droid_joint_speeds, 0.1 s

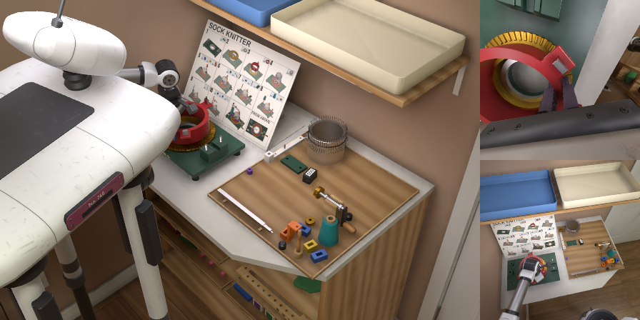R joints -88 106 90 127 78 80 39, 594 152 92, 2 0 -100, -98 -21 -2, 11. Torso joints 570. Base. Camera -428 -785 1179, 62 42 -66, 55 -84 -2

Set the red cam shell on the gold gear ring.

[0.00, 0.00, 0.00, 0.00, 0.00, 0.00, 0.00, 1.00, 0.000, 0.000, 0.000, 0.00]
